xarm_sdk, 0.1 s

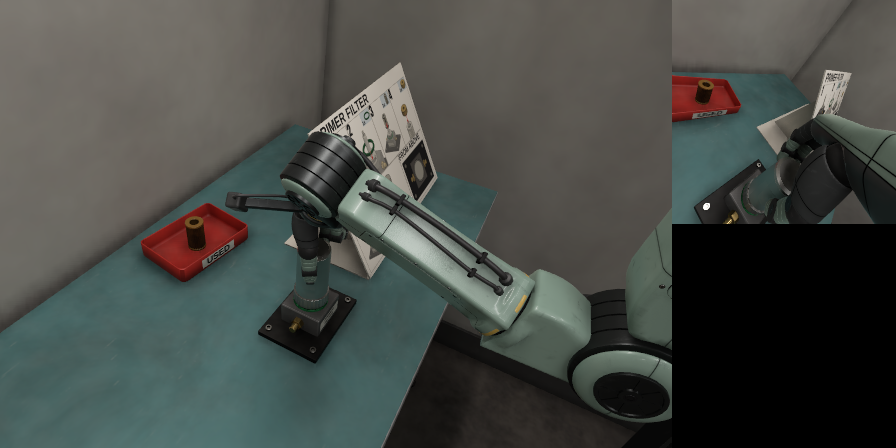R 451 -172 144, -1 0 -100, 14 -99 -1, 51, tips 18 21 149, 30 91 150, 7 90 150, -13 52 68. Camera 326 337 636, 14 -77 -63, -96 -25 9
arm.set_servo_cartesian([450.5, -172.5, 144.3, -179.7, 0.6, 8.0])
arm.set_gripper_position(375)
arm.move_thumb(18.0, 20.5, 148.7)
arm.move_index(30.4, 91.1, 150.0)
arm.move_middle(7.1, 89.9, 150.1)
arm.move_ring(-13.4, 52.1, 67.9)

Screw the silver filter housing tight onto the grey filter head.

arm.set_servo_cartesian([449.8, -172.5, 145.0, -179.6, 0.1, 26.1])
arm.set_gripper_position(432)
arm.move_thumb(19.5, 17.4, 148.7)
arm.move_index(30.3, 94.8, 150.0)
arm.move_middle(7.6, 94.8, 150.1)
arm.move_ring(-13.3, 50.9, 74.2)
